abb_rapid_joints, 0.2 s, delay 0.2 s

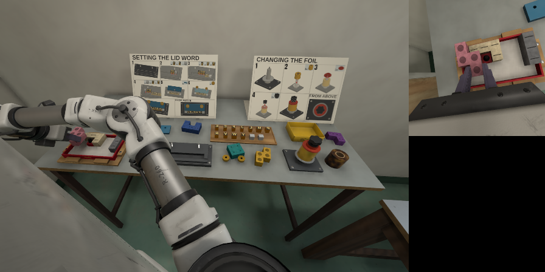R joints -57 106 -104 66 -103 87 96, 363 692 78, 49 24 -84, 44 -90 0, 26. Torso joints 534. Base. Camera 241 41 510, 62 36 -70, 50 -87 0
MoveAbsJ [-56.6,106.1,-103.5,65.9,-102.6,87.4,95.8], vmax, fine, tool0;
g_MoveTo 25.5;
Set_torso [534.3];
Set_base [0.0,0.0,0.0];

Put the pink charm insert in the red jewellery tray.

MoveAbsJ [-56.5,105.5,-103.9,66.2,-103.1,86.9,96.4], vmax, fine, tool0;
g_MoveTo 22.4;
Set_base [0.1,-0.1,0.0];
